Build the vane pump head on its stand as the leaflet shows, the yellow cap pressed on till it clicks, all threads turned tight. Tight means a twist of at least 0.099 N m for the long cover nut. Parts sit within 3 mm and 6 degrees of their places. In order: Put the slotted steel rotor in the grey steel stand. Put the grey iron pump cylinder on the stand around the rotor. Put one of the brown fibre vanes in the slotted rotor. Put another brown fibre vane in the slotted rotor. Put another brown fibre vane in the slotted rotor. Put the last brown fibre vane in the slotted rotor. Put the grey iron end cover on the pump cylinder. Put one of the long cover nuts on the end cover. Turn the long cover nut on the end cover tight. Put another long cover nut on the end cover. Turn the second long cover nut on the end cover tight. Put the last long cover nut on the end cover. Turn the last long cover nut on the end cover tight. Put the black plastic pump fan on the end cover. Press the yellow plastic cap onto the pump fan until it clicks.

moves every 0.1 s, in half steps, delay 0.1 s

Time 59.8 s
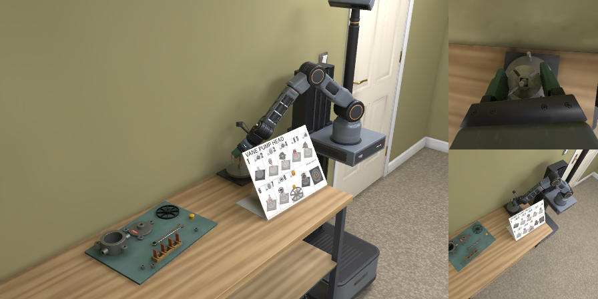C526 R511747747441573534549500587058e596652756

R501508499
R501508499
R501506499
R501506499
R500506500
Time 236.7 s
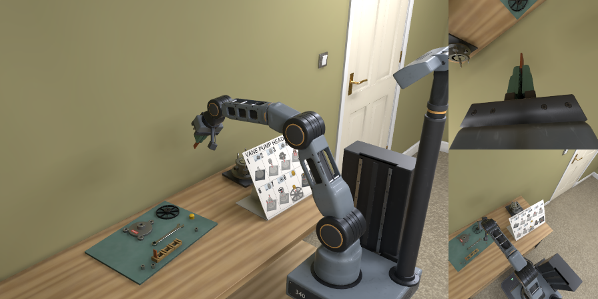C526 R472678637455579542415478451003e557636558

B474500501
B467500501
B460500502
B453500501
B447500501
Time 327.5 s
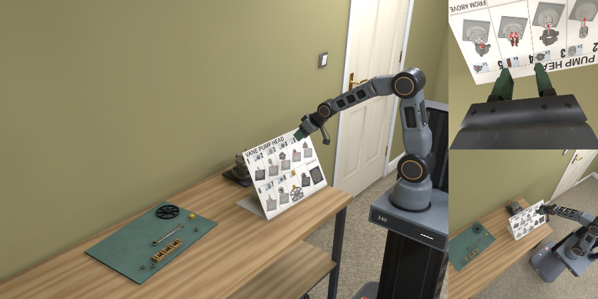C526 R576709703451579537434495425042e658628639

B554500506
B559500505
B564501505
B568501505
B570501503
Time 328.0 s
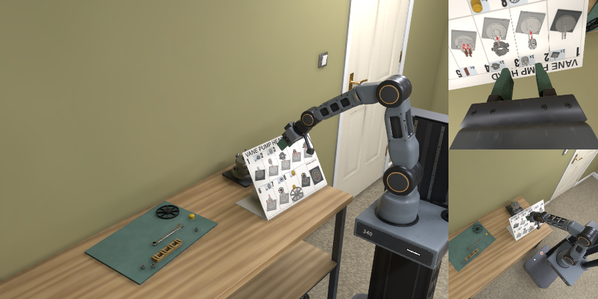C526 R553709679451579537434495425042e636628615

B570501502
B569501502
B568501501
B565501500
B561501499
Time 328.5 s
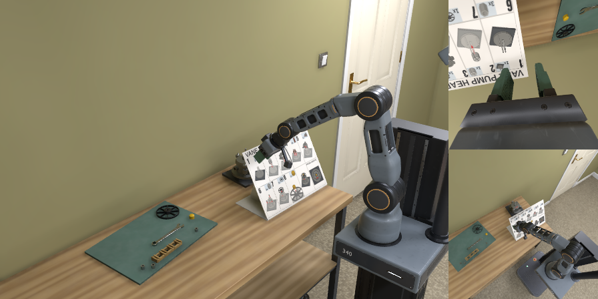C526 R530709654451579537434495425042e616628593

B555501499
B549501498
B542501498
B535501497
B526501497
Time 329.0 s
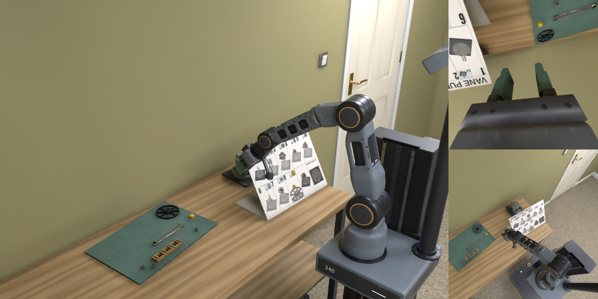C526 R512709634451579537434495425042e597628572

B517501497
B508501498
hold
hold
hold
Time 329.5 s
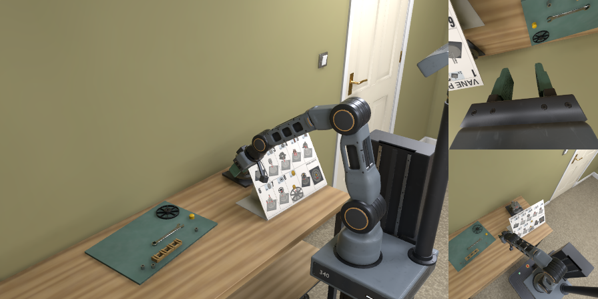C526 R508709630452579537434495425042e591628566

hold
R497486500500498500500 B500500500
R494476499500496497500
R485486497501486492500
R471510495499476486482
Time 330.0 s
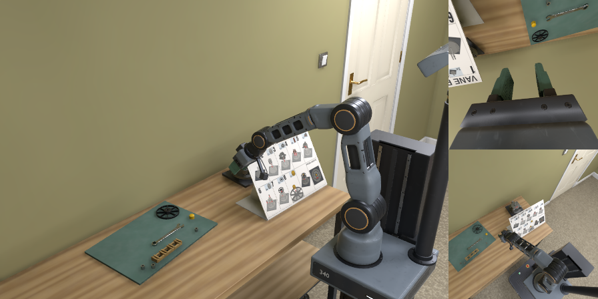C526 R508706630452580536436496423042e592628566

R452548494497462477500
R440580491500450470500
R431596490499444466500
R430600488497440464500
R430602488497440464500
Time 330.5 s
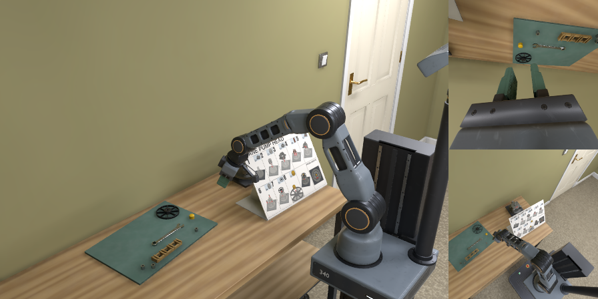C526 R493723627463592516474507404024e576635576

R430602488499440466500
R431602490500440464500
R433600491500440464500
R438596495500448470500
R446588499500458477500
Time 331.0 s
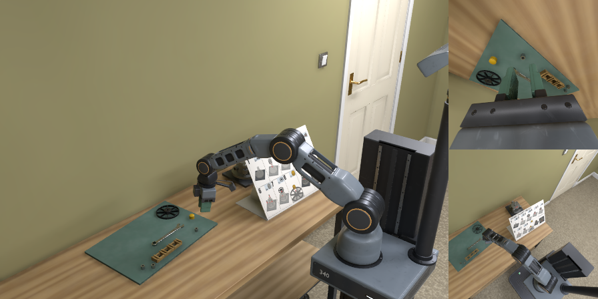C526 R475751625492600501532504405024e549662587

R463566501500476487500
R478544504499492496500
R491520505500498500500
hold
hold
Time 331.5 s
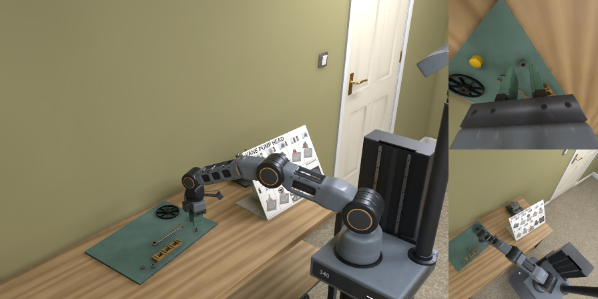C526 R468764625501600500547499412024e539686589

hold
hold
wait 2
R497522500500508500500
R497544500500514500500
R499550498500512500500
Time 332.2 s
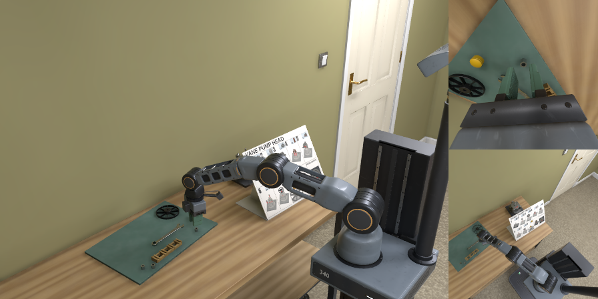C526 R467767625500600500543500410024e538689589

R500540500500506503500
R500524500
R498508501500502500500
hold
R500500500500500500476
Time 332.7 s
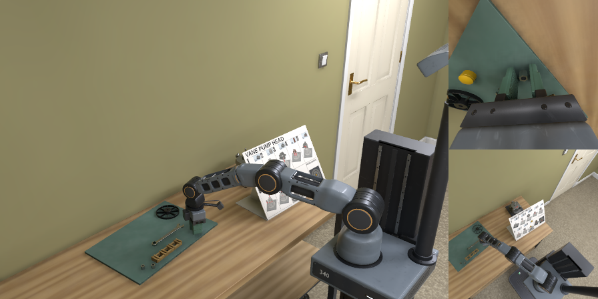C526 R467774625500600500539500408024e537693590

hold
hold
hold
hold
hold
hold
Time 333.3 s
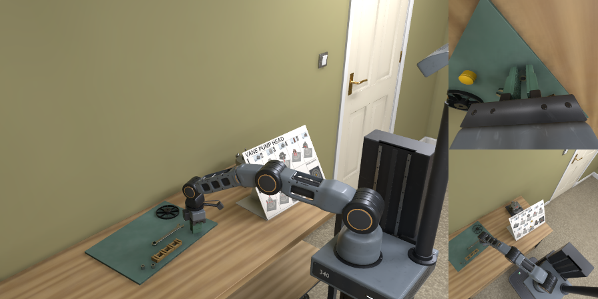C526 R467774625500600500539500408013e537693590

hold
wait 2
R500478500
R503454500
R506422505504494499500
R513400513508486497500
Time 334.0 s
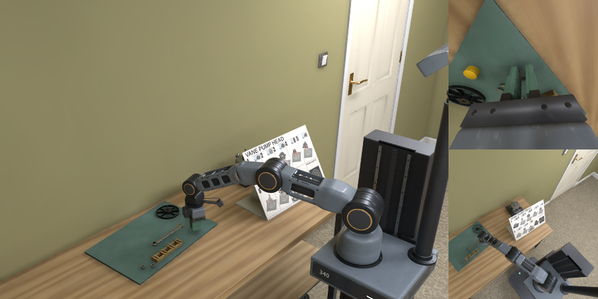C526 R467769625499600500539500408012e538689589

R526388528512472493500
R541390544520458490500
R551394556527446489500
R556396563530440487500
R557396564532438486500
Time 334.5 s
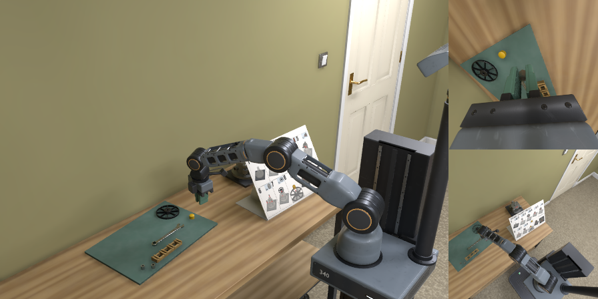C526 R475741634503599515565510425012e545668588

R556396566532436486500
R556394566532436486500
R556394566533436487500
R555396564533436487500
R553396562532438486500
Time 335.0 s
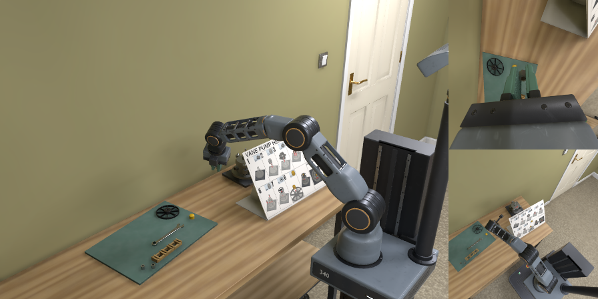C526 R490713652496590543597514479012e561648585

R551400559530440487500
R546408553527444489500
R536430540521458491500
R524454527515474493500
R510478513508486497500
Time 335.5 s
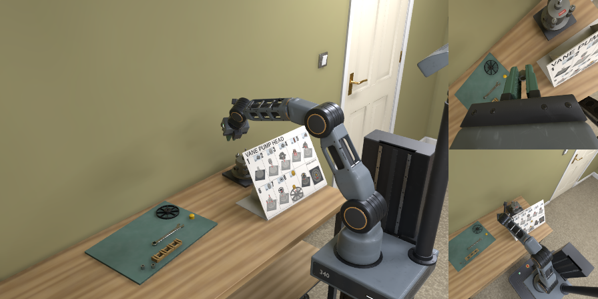C526 R504687667477578559594502534012e577636581

hold
hold
hold
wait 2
B495500500
B487500500
